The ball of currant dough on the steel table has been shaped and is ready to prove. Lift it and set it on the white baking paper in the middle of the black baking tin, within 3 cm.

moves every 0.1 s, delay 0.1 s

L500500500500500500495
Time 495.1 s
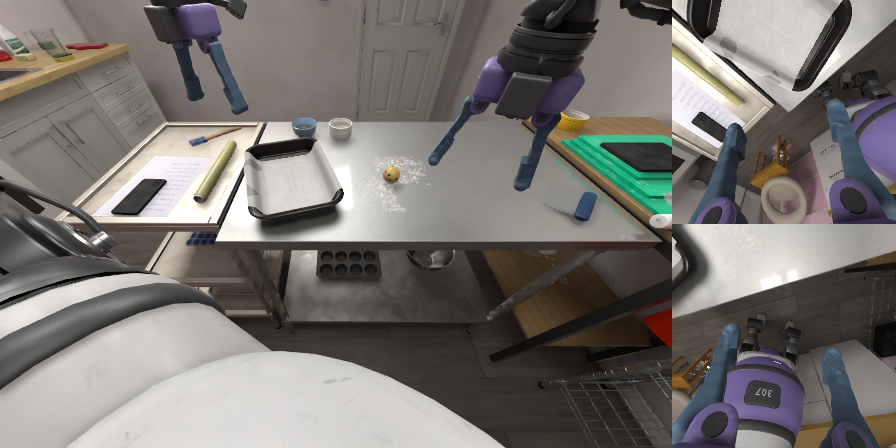C548 R550553320500600500586500450100e605515264 L446545359500600500586500450100e389492302

L499503498502501499500
L499508495506503496490
L498512491510505493500
L498516489513506492495
L500518489514507491500e469538480
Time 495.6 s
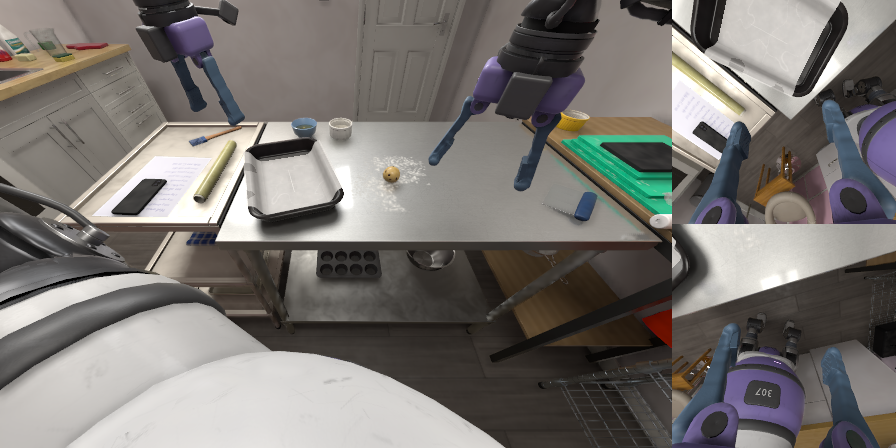C548 R550553320500600500586500450100e605515264 L445550356510599514583500444085e378503297

L504519489514507490495e474533476
L511520492514506490500
L520523496513506490495
L532523502509505492500
L542521510505503495500
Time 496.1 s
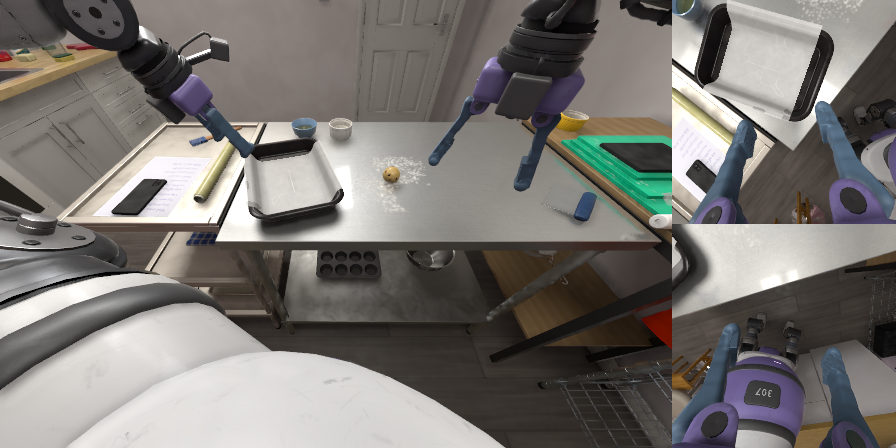C548 R550553320500600500586500450100e605515264 L455562353530589535576500434075e370515291

L534515511502501497500e509538547
L515507506e504535527
L502500501501499500500e500524511
Le500516506
L500500500500500500500e501514505
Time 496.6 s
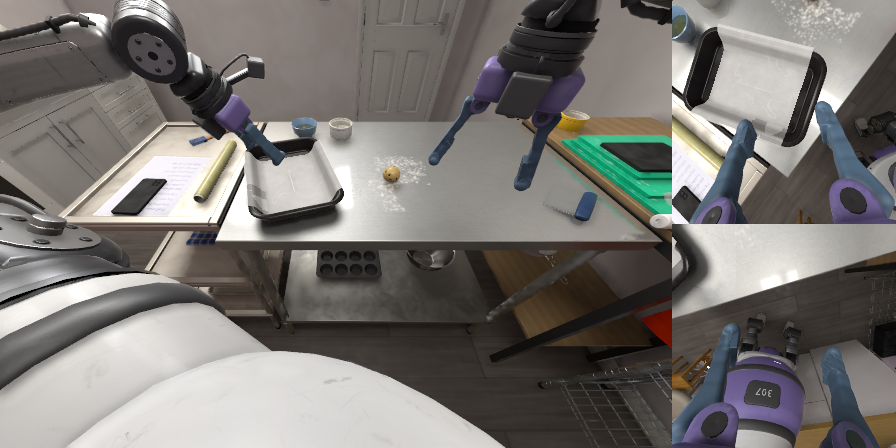C548 R550553320500600500586500450100e605515264 L463565355532587537575500434075e373530305

Le501512504
Le501510504
hold
Le500507503
hold
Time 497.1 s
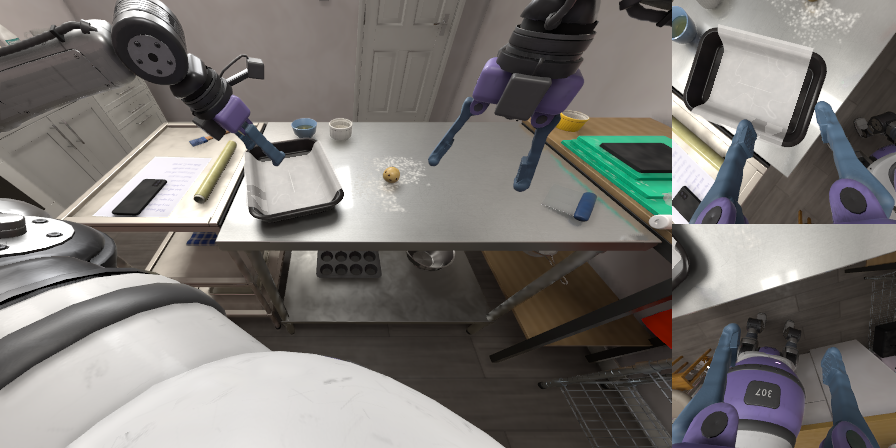C548 R550553320500600500586500450100e605515264 L463566355532587537575500434075e373536307

hold
Le500505503
L505501502500500500497
L523506510499499501500e520515532
Re500498500 L541512517498498502500e538519552
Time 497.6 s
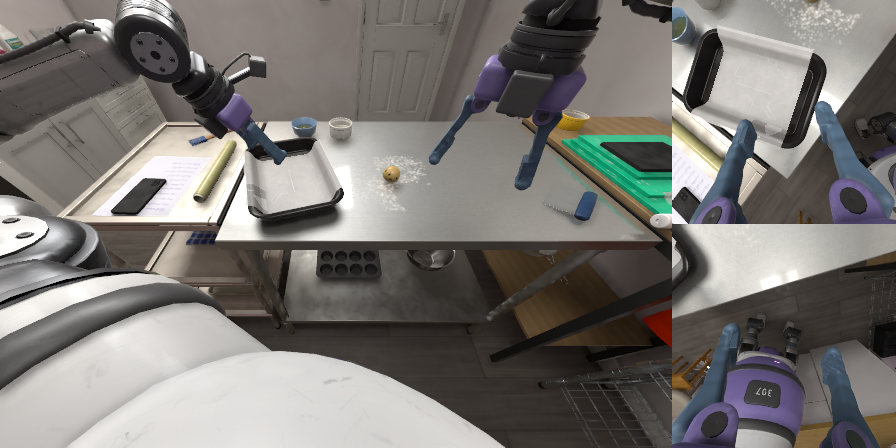C548 R550553320500600500586500450100e605515264 L468567358532588536576500435072e377540314

L548514521497497503500
L549512521497497503500
L548512520496497503500
L547511521496497503500
L547512522496496503500
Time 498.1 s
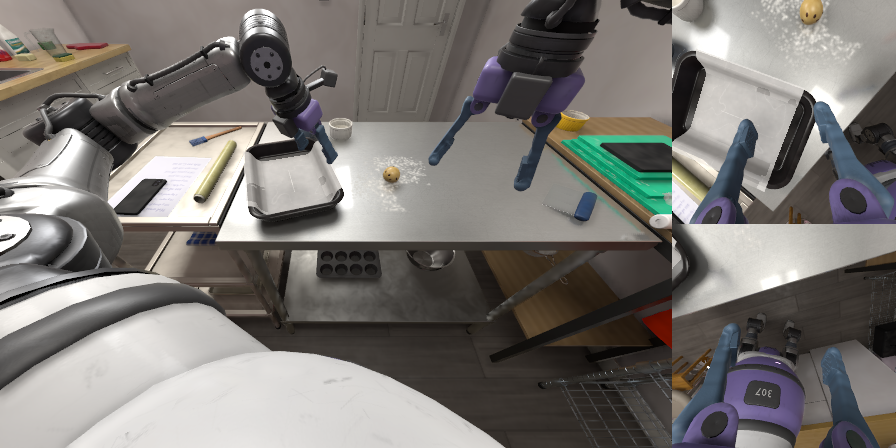C548 R550553320500600500586500450100e605515264 L494574369524592531579500439072e406550339

L547512522496496504500
L547512522495496504500e556501518
L547512523495496503500e555498513
L547513523495496503500
L546515523495496503500
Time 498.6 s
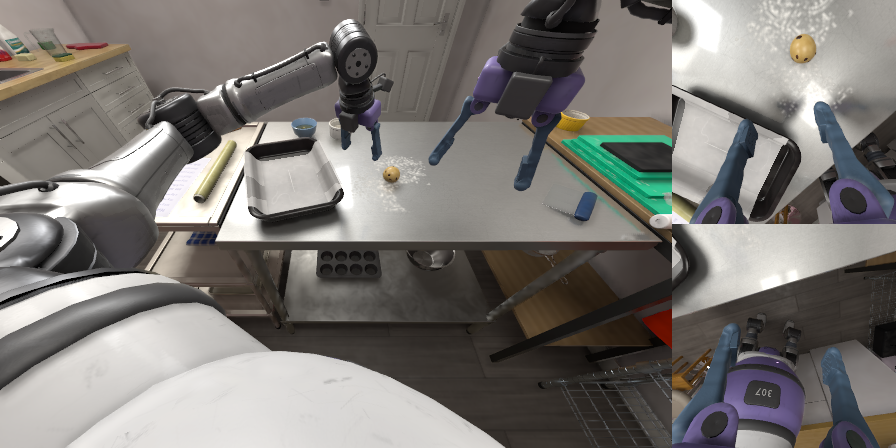C548 R550553320500600500586500450100e605515264 L521581381515596523583500445072e438551349

L546516523495496503500
L543517522495497502500
L533519517497498501500
L522518512498498501500
L510510507
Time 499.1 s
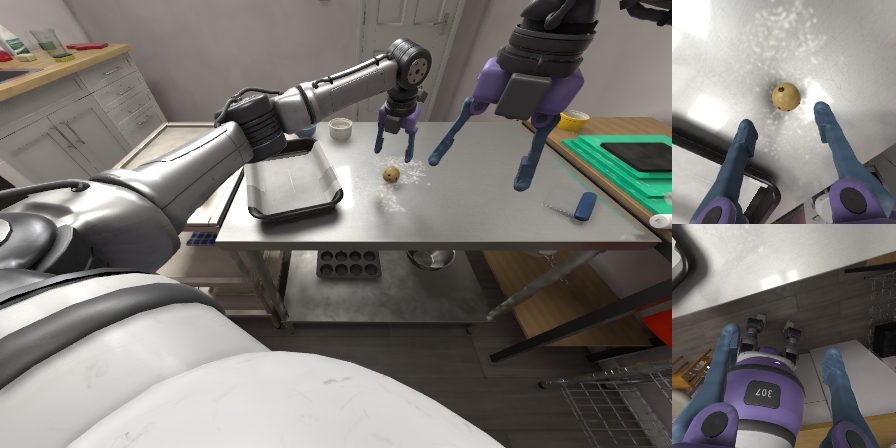C548 R550553320500600500586500450100e605515264 L541590391508599515586500449072e466550346

L502503503
hold
hold
hold
L500503500
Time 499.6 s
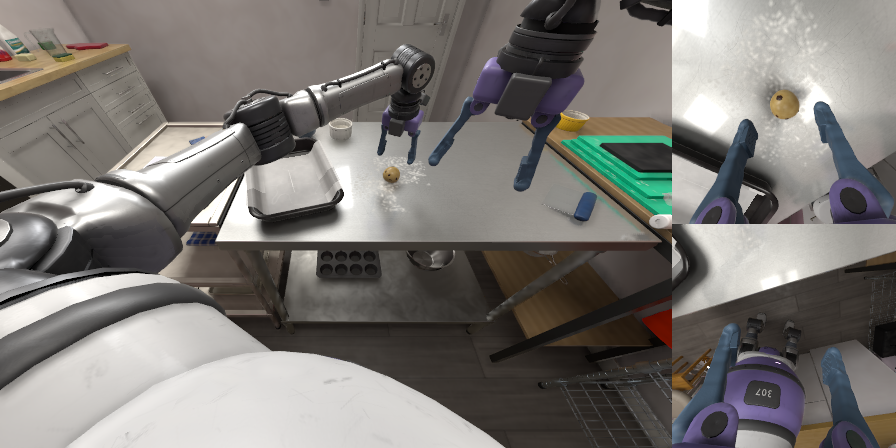C548 R550553320500600500586500450100e605515264 L541591392509598515586500450072e467550346

L500515501
L501527502
L502533502
L501531502
L500524502
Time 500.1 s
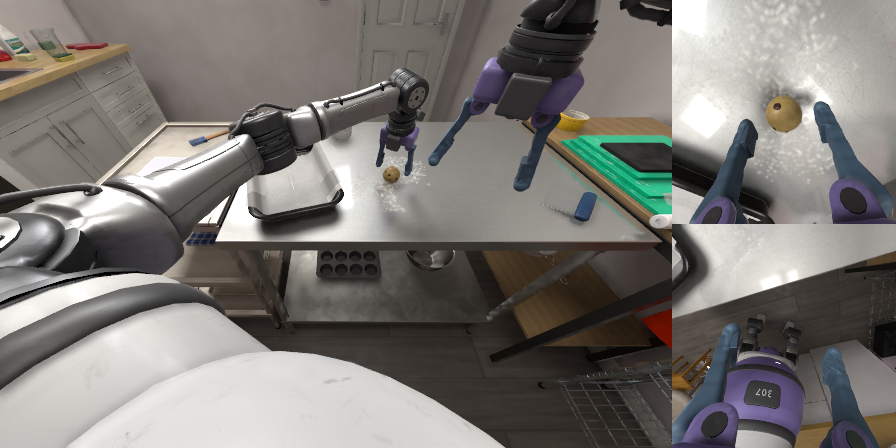C548 R550553320500600500586500450100e605515264 L542605393509599515586500450072e468557345

L501515501
L501507500e499500500
L500502500
hold
L500500500500500500470
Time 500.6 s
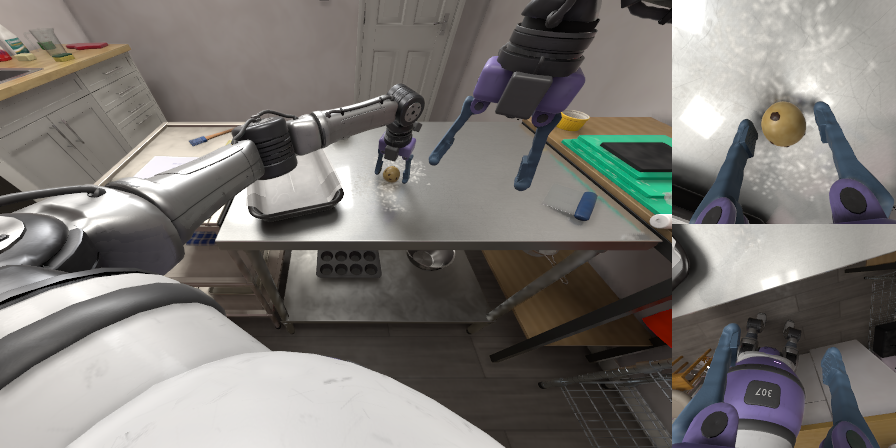C548 R550553320500600500586500450100e605515264 L542608393509598515586500450072e468557344

hold
hold
hold
L500497500
L497484500
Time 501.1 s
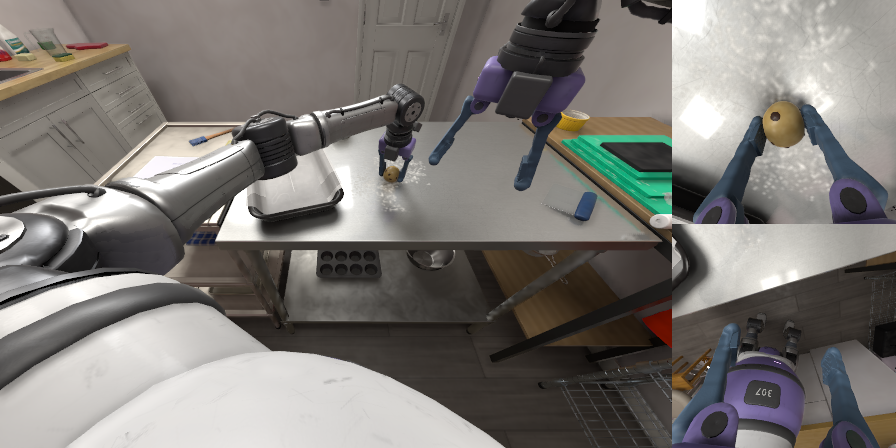C548 R550553320500600500586500450100e605515264 L542608393509598515586500450042e468557344

L492469500
L482461499
L475463498
L482479499
L494493500
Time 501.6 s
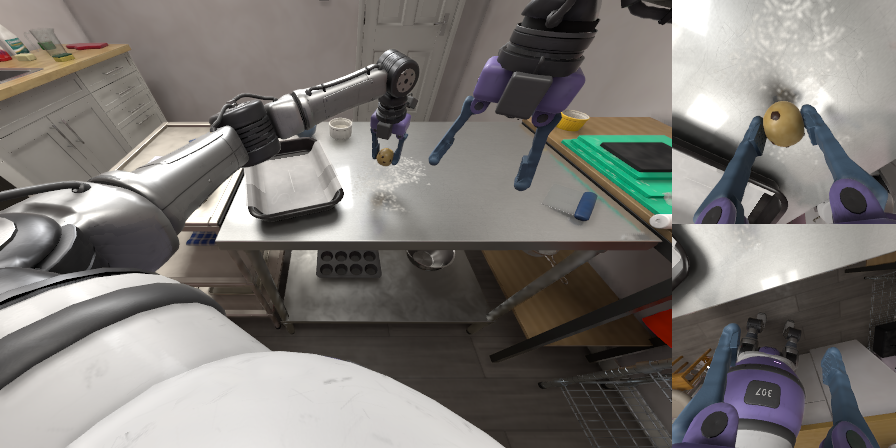C548 R550553320500600500586500450100e605515264 L534591393509598515586500450042e459552348

L500500500
hold
L498500500
L487497499
L473494499
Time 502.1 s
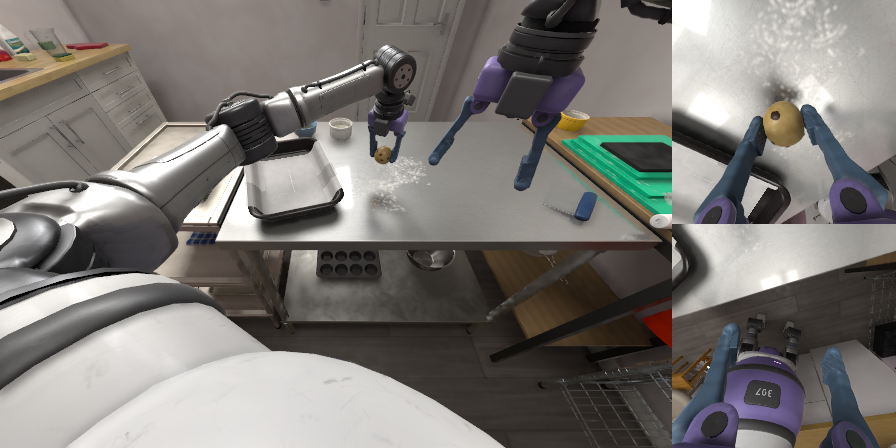C548 R550553320500600500586500450100e604515264 L531591392509598515586500450042e456552348

L461493498e460500503
L455494497e454499501
L452497497
L452499497
L451501498
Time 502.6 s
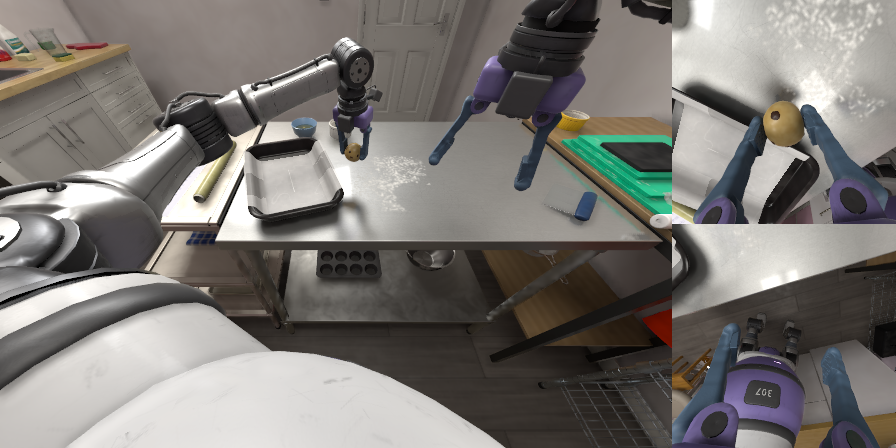C548 R550553320500600500586500450100e605515264 L506588391509598516586500450042e432552347

L452504498
L452507498
L453510497
L455514497
L457518498e464497482
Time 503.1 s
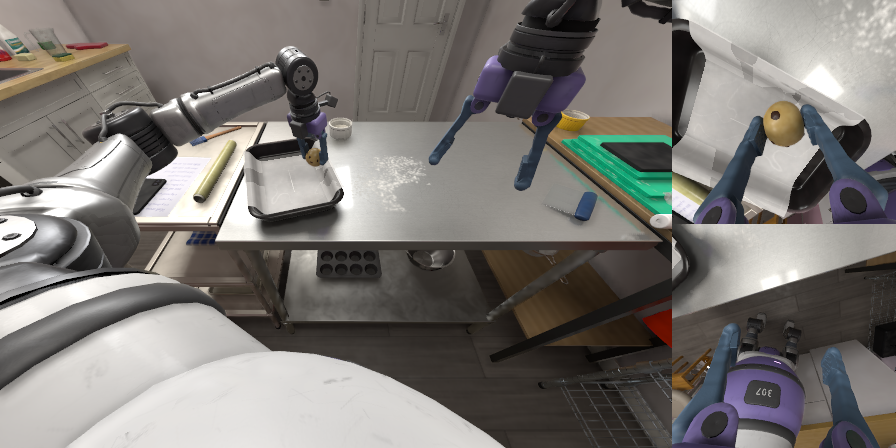C548 R550553320500600500586500450100e605515264 L480593389509598515586500450042e408554340

L464522498
L473524499
L483522499
L490518500
L495513500
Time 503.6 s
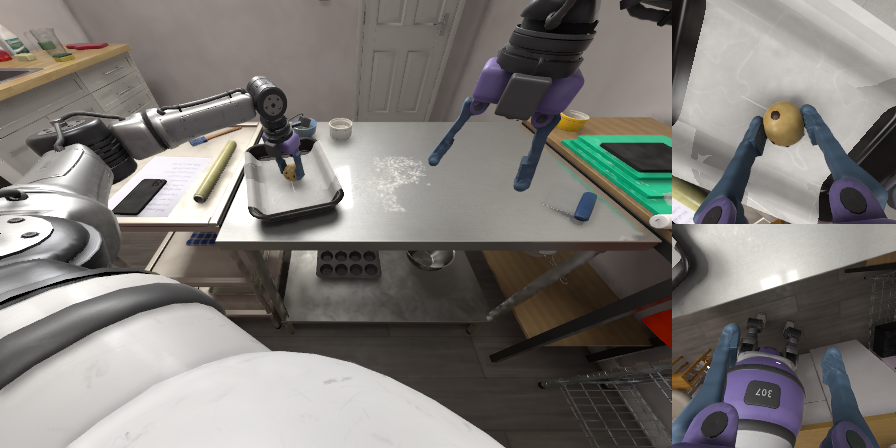C548 R550553320500600500586500450100e605515264 L467605389509598515586500450042e397554333

L497509500
L499505500
hold
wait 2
L500500500500500500534
hold
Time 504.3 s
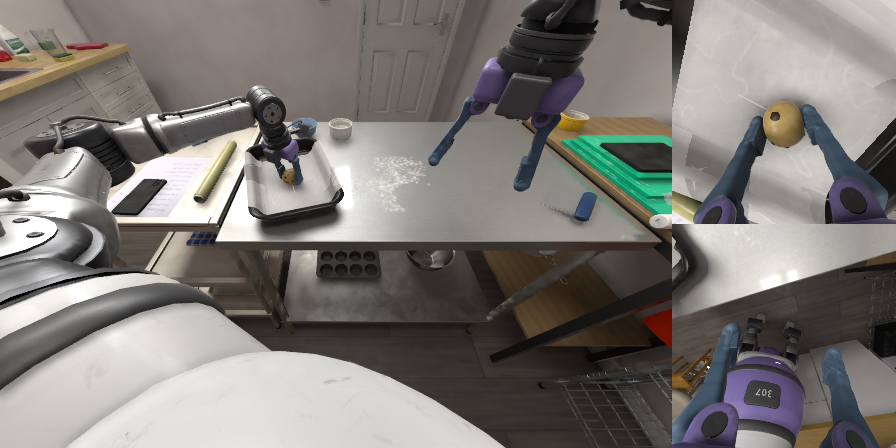C548 R550553320500600500586500450100e605515264 L466608389509598515586500450042e397555333

hold
hold
hold
hold
L500493499
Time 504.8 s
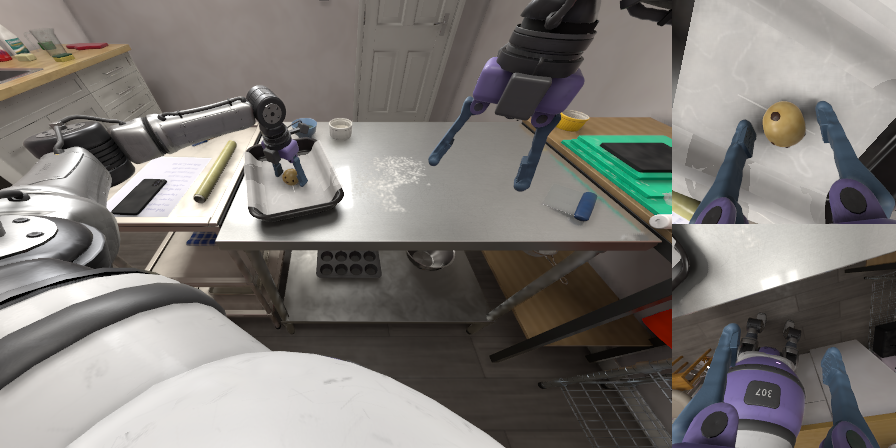C548 R550553320500600500586500450100e605515264 L466608389509598515586500450076e397555333

L500480498
L499467498
L498455497
L498449496
L498449496
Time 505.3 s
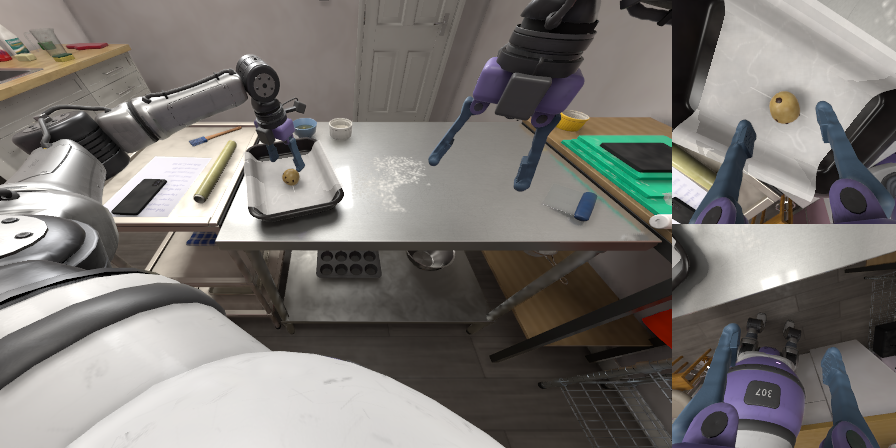C548 R550553320500600500586500450100e605515264 L465588387509598515586500450076e396550333

L498461497
L499482499
hold
hold
hold
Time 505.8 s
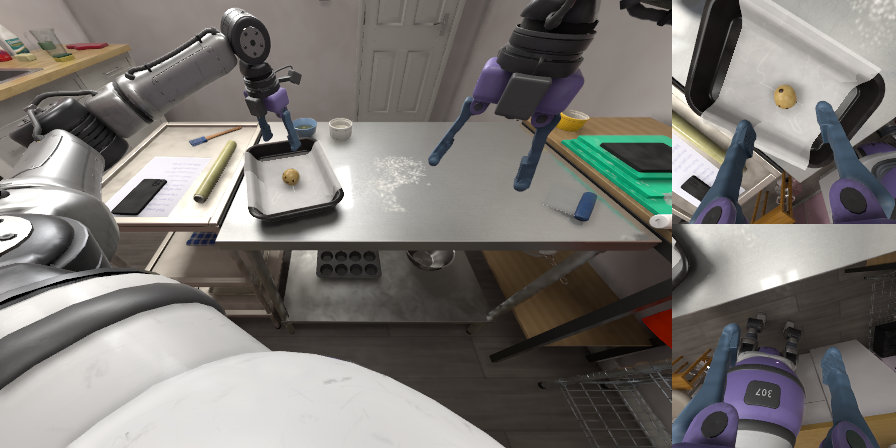C548 R550553320500600500586500450100e605515264 L465578386509598515586500450076e397548334

hold
hold
hold
hold
hold
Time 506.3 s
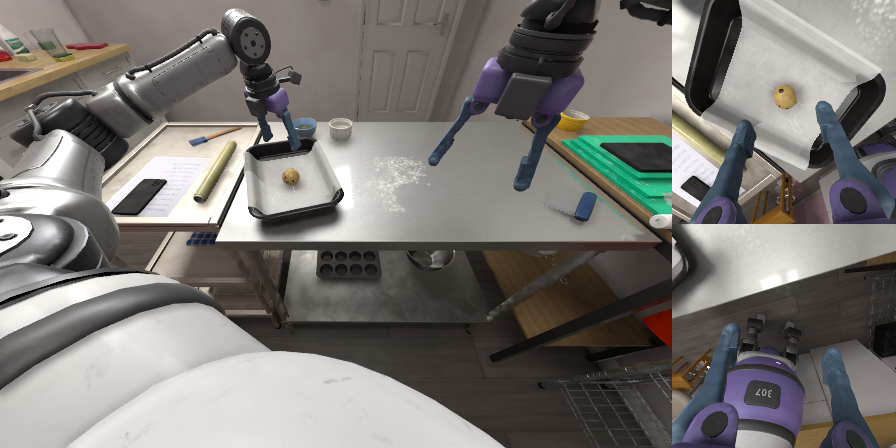C548 R550553320500600500586500450100e605515264 L465578387509598515586500450076e397548334

hold
hold
hold
hold
hold
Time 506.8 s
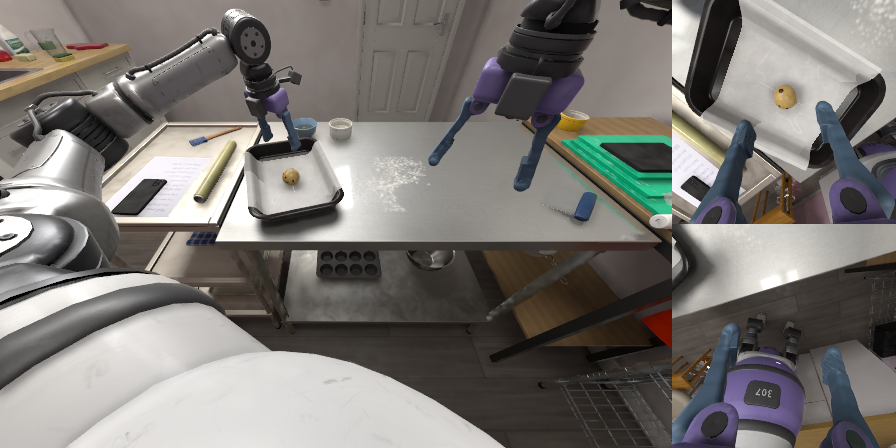C548 R550553320500600500586500450100e605515264 L465578387509598515586500450076e397548334

done
